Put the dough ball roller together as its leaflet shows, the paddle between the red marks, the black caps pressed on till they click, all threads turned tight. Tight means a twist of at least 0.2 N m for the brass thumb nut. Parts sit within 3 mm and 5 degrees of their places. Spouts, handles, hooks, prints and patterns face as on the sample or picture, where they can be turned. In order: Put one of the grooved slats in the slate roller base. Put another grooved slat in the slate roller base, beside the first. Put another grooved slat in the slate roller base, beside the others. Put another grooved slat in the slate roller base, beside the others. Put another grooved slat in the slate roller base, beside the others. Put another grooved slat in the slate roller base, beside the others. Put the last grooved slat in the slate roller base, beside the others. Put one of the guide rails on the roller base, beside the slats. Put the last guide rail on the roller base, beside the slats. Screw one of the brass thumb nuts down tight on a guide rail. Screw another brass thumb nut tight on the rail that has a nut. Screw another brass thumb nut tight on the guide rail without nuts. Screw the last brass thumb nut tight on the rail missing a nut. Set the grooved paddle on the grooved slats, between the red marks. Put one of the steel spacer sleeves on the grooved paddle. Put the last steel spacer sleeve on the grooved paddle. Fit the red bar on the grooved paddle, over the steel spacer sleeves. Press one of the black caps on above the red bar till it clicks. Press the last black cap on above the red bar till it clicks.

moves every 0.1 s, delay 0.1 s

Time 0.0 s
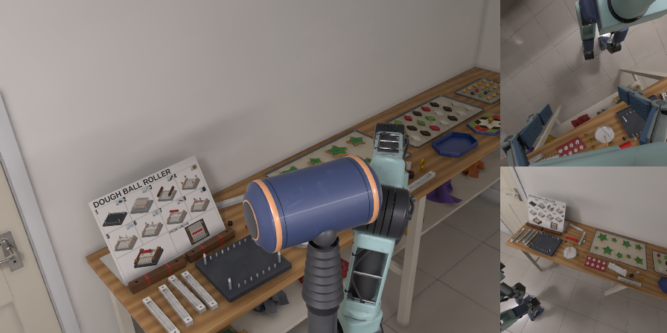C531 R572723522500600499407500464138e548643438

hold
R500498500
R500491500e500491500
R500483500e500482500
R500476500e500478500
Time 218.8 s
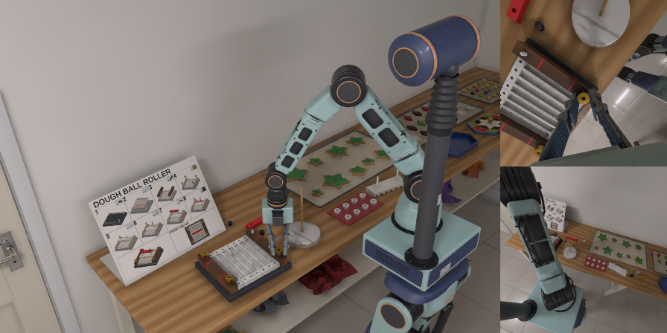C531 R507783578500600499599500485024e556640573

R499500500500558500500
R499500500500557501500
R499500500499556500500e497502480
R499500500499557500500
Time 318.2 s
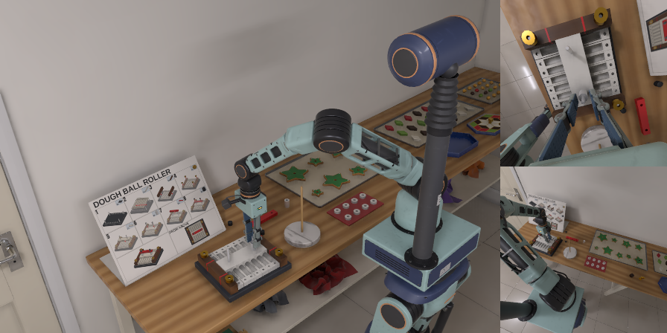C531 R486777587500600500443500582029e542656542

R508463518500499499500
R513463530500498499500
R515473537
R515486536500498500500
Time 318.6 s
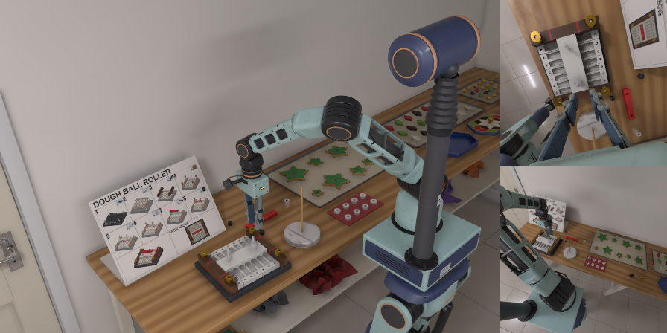C531 R489761594500600500441500581029e548648546

R513495531
R512499528500499500503
R515502534500498499500e495502516
R518504543e493504521
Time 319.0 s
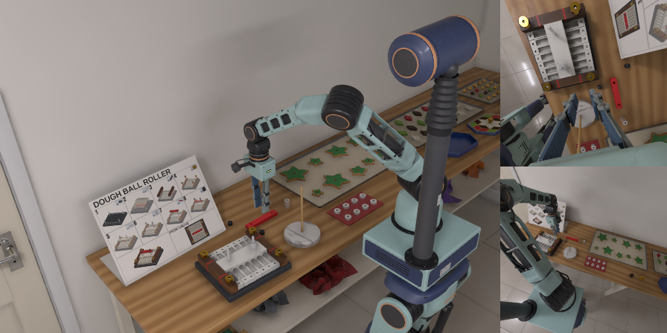C531 R495757608500600500440500580031e549646553

R521507551500498500500e493505528
R523509555501497500500
R522511552501497500500
R519511544500498500500
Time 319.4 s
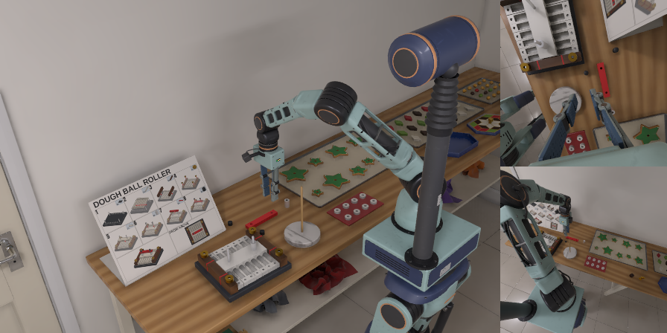C531 R503760629500600500437500577032e546648565

R515510534500498500500
R512510528
R512512529501499500500
R513515533501498500503
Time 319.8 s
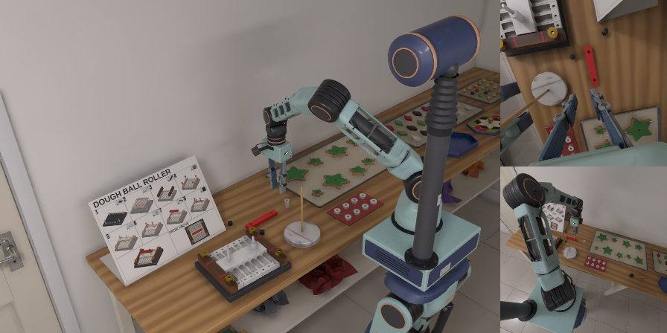C531 R510765645500600499435501576032e544652577

R515522537
R515529536501499500500
R512532528501499500500
R507529517e493518518
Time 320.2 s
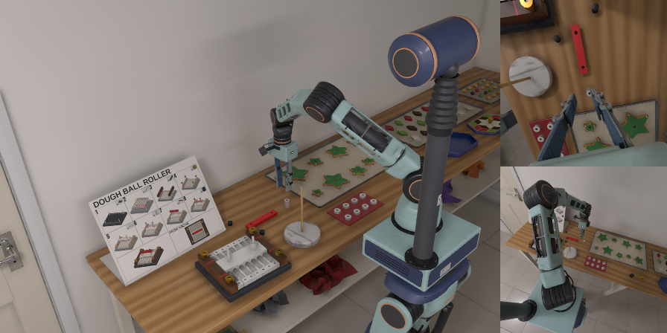C531 R516774660501600500433501574035e541659590

R504522508e494514510
R501514503e496508504
R500507501e499504502
R500502500500499500500e500501500
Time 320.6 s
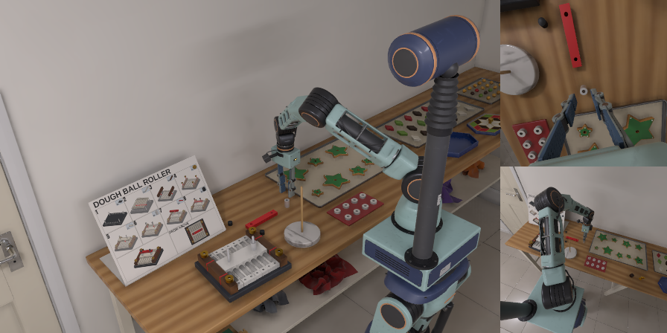C531 R518784665501600500432501574035e539665595

hold
hold
hold
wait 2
R500509500
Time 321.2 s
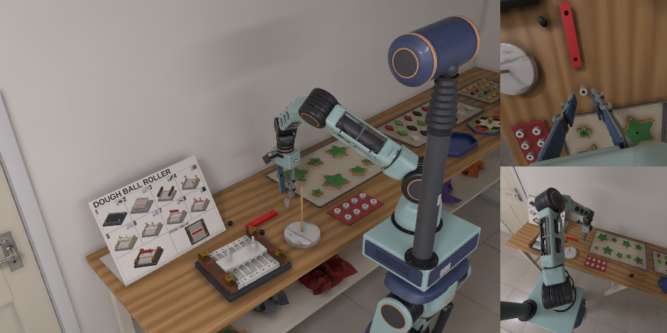C531 R518785665501600500432501573035e539665595

R500518499500500501500
R500520499
R500516500
R500514500
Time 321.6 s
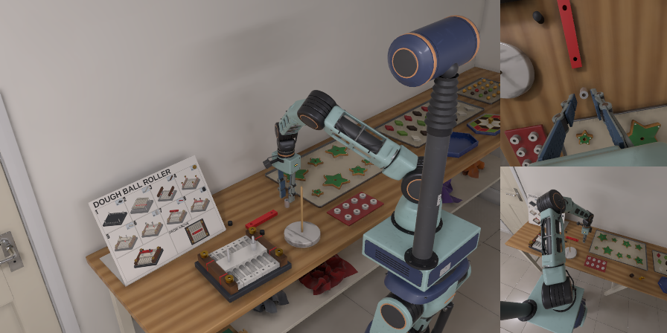C531 R518791665500600500432500573035e538668597

R500513500
R500507500
hold
hold
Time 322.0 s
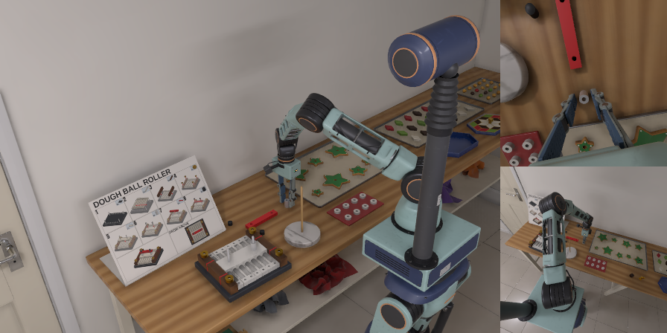C531 R518795664500600500432500573035e537671598

hold
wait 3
R500500500500500500473
hold
hold
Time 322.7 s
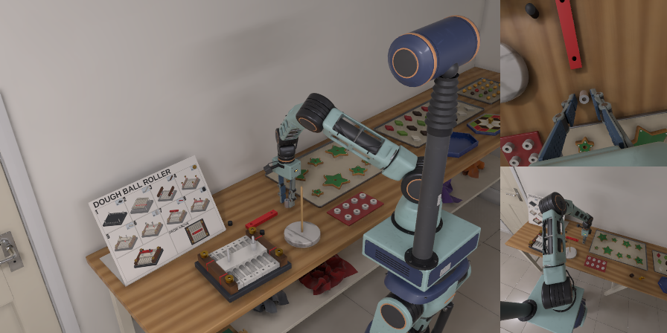C531 R518795664500600500432500573029e537671598

hold
hold
hold
hold
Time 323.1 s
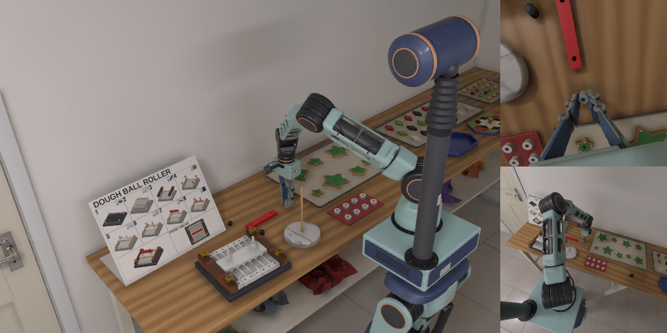C531 R518795664500600500432500573019e537671598

hold
R499491500
R498482497
R492476486
R485475473
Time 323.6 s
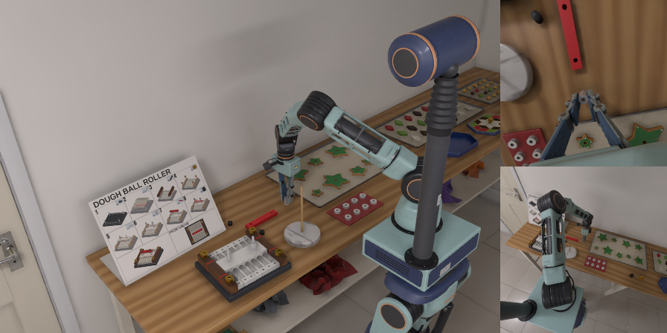C531 R518790663500600500432500573019e538668597

R477474461
R472473453e499482458
R471474450e500485457
R471476450e502486460
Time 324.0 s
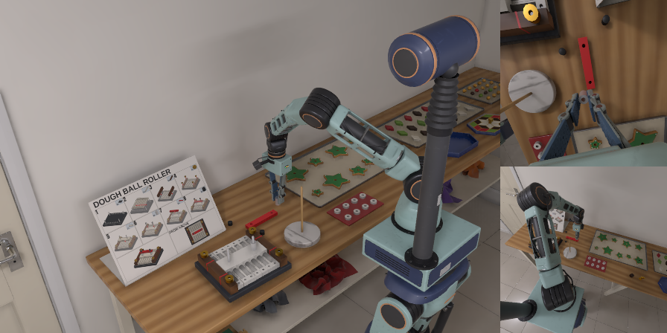C531 R507779646500600500432499573019e538660583

R471477450499501500500
R470478449
R469481447
R469482447
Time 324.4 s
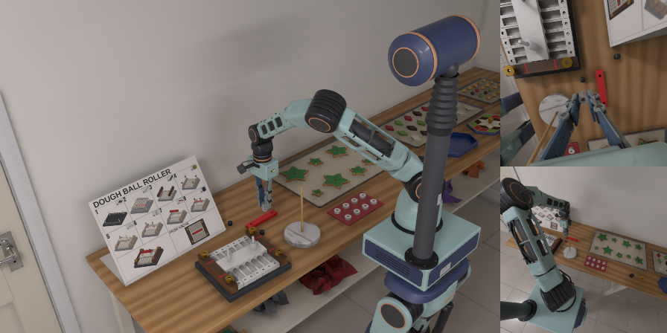C531 R495769624500600500432500574019e540654566

R469486447
R469489446e501504470
R468493446
R469497446
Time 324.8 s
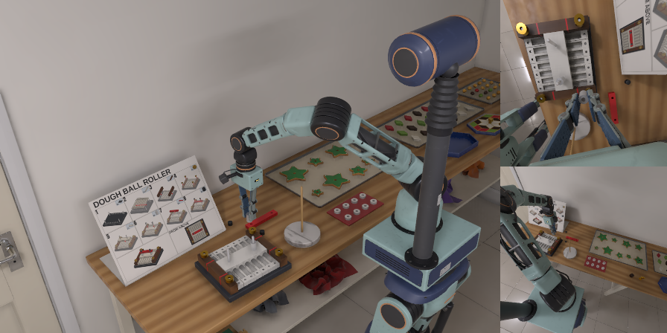C531 R482764601500600500432500574019e542653552

R471499449
R473500454
R478501461499500500500
R483502470
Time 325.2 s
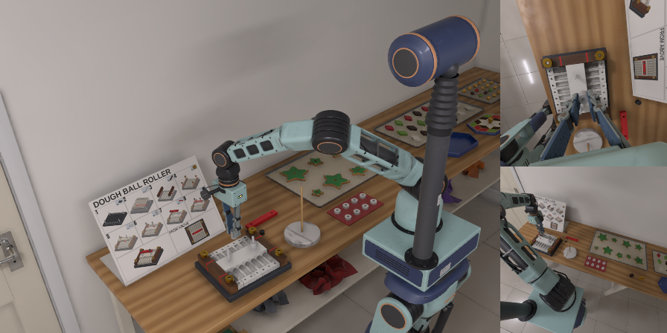C531 R469763580500600501432500574019e541658542

R489505482
R495507492
R499506498
hold
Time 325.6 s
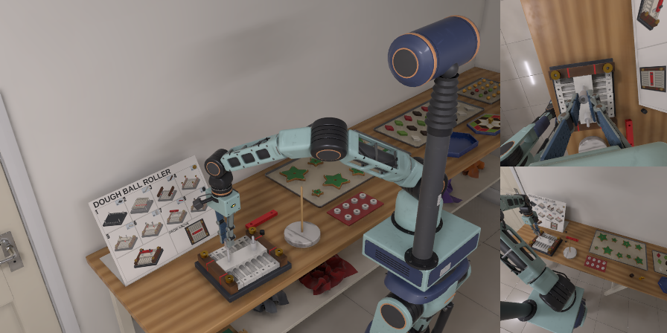C531 R465766573500600500433500574019e539661540

hold
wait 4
R499501500
R498502500
hold
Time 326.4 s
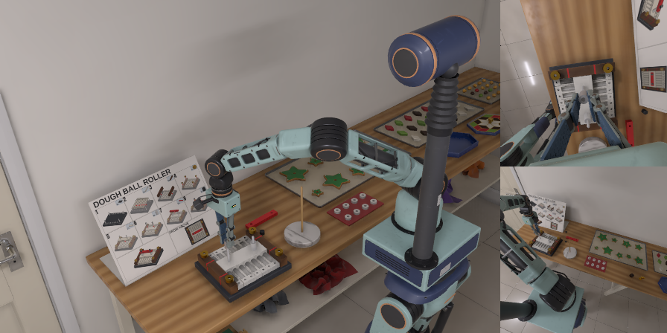C531 R465766573500600500433500574019e539661540

hold
hold
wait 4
R500502499
R500504499
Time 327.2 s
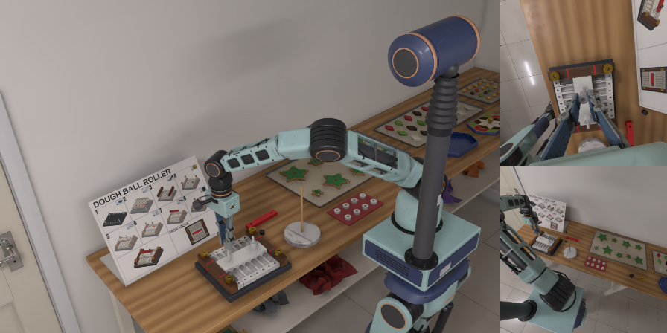C531 R465766573500600500433500574019e539662540

R500505499
R500505500
hold
hold
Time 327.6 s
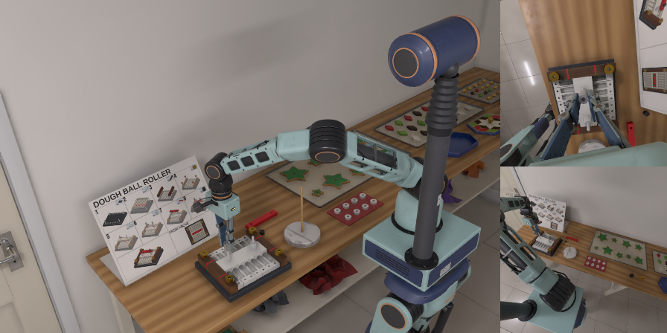C531 R465768573500600500433500574019e538663540

hold
R500507500
R500514500e496508496
R500518500
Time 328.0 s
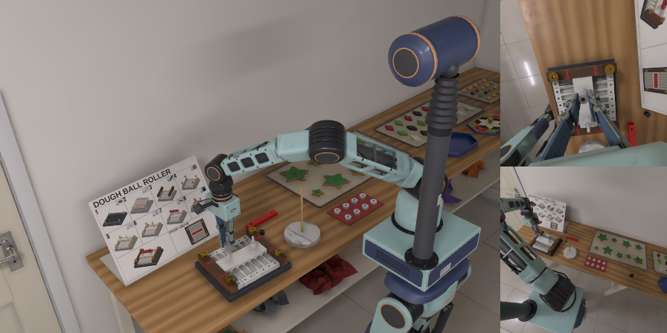C531 R465770573500600500433500574019e538663540

R500517500
R500516500
R500516500
R500512499
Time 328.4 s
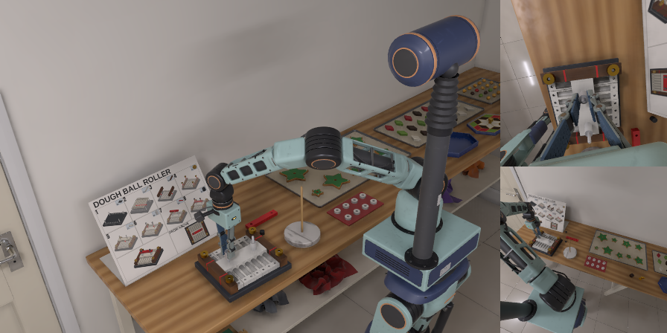C531 R465778573500600500433500574019e535667539

R500508499
hold
R499501500
hold
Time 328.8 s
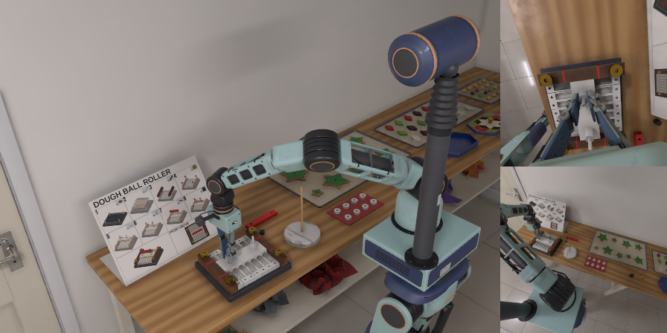C531 R465781573500600500433500574019e534669539

hold
R500500500500501500510
hold
R500500500500500500500
hold
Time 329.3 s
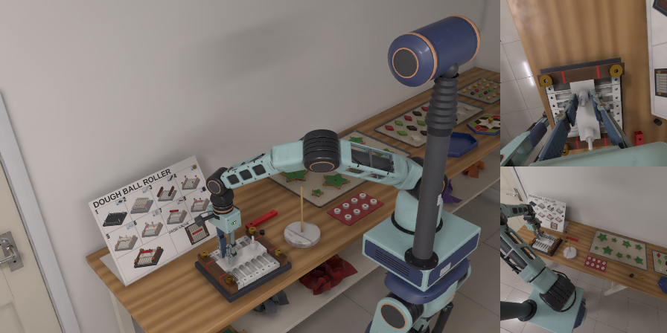C531 R465781573500600500433500574029e534669539

hold
hold
R500491500
R501481501
R502471503
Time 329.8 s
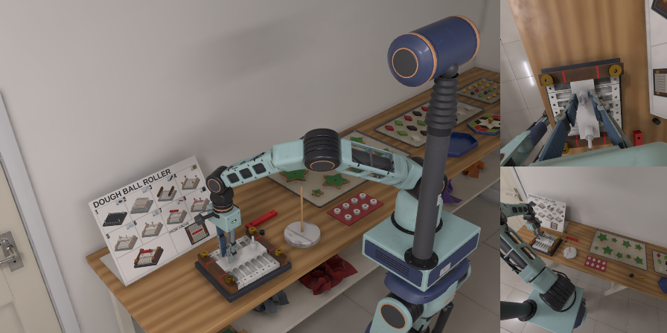C531 R465778573500600500433500574029e535668539

R504467508
R507468517
R510474526500501500500
R511483528
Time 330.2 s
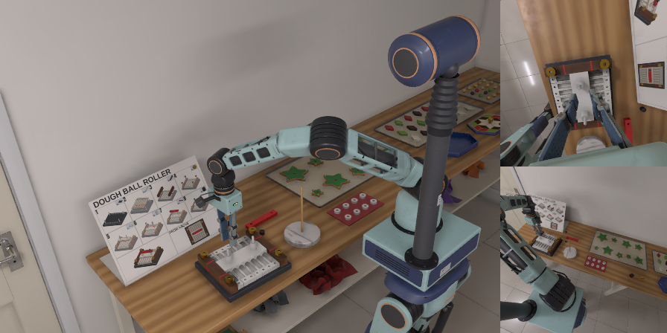C531 R467765578500600500433500574029e539661541

R511491527500501499503
R513495534e500496512
R517497543500501500504e499496516
R520499551500502500500
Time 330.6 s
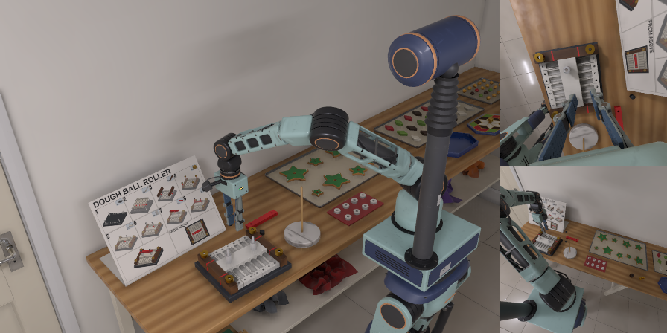C531 R472761592500600500434500575033e540657546

R522503557
R523509558501502500500
R523515557501502500503
R523521556
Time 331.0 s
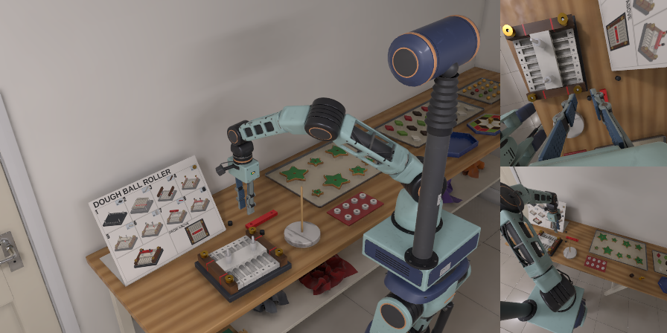C531 R482763616500600500436500577035e539656558

R521526553500501500500
R518531547500502500500
R515535539
R510535525501501500500e489522518
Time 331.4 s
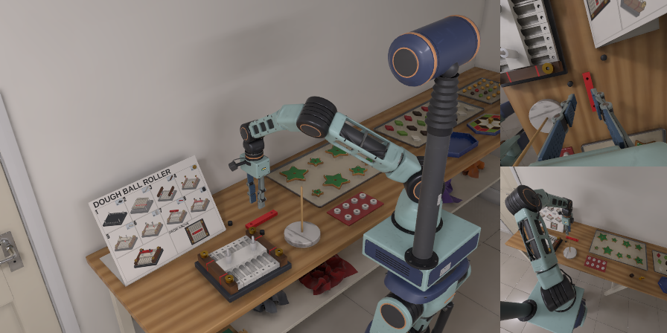C531 R491775637500600499438501578037e535662573

R505532513
R502524505
R501515502
R500507501
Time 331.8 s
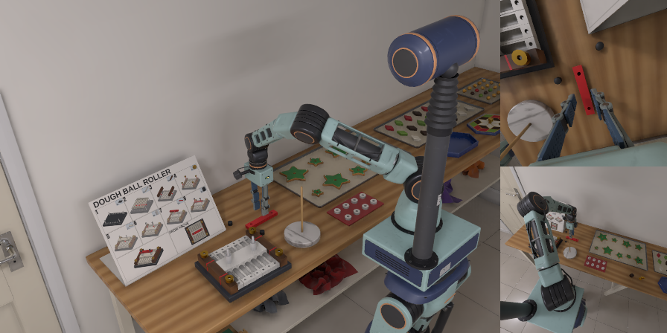C531 R493787643500600500438500579037e531670579

R500503500
hold
hold
hold
hold
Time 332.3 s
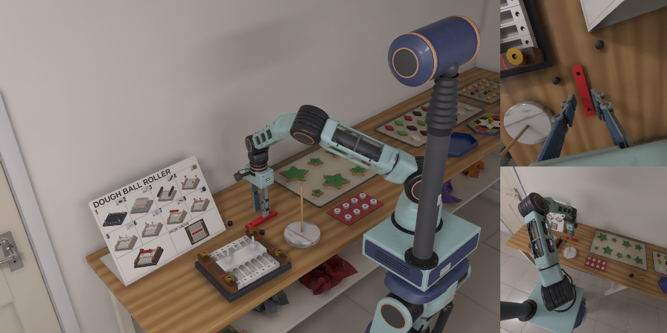C531 R493789643500600500438500579037e531671580

hold
R500507500
R500514500500499500500
R500517500
R500514500
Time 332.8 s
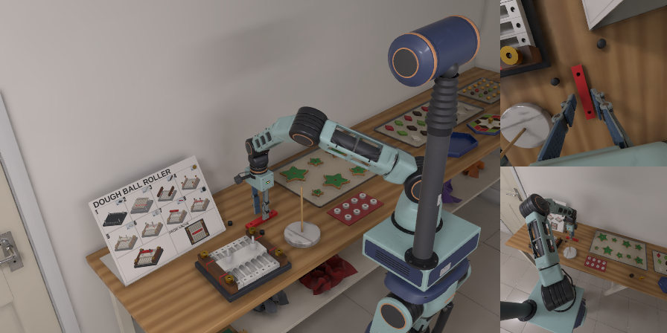C531 R493793643500600500438500578037e530673581

R500512500
R500509500
R500506500
hold
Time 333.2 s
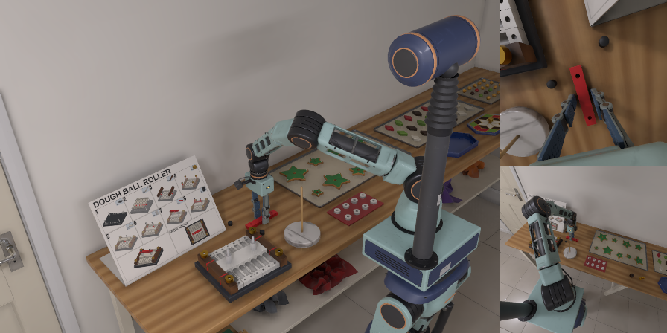C531 R493797643500600500438500578037e529675582

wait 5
R500500500500500500474
hold
hold
hold
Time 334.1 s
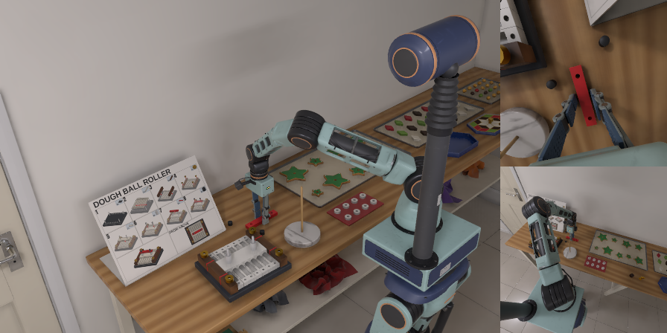C531 R493798643500600500438500578029e529676582

hold
hold
hold
hold
R500489500
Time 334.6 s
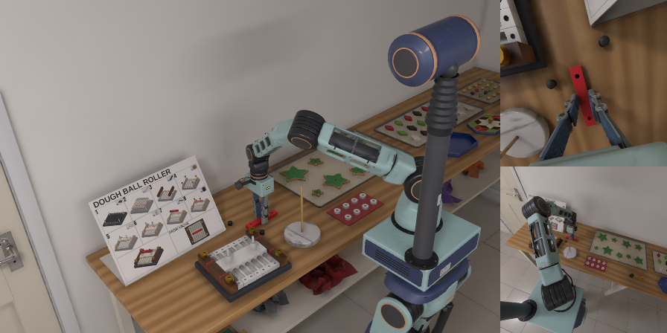C531 R493798643500600500438500578023e529676582

R500476500
R499461497
R498452492
R495448482e512473477
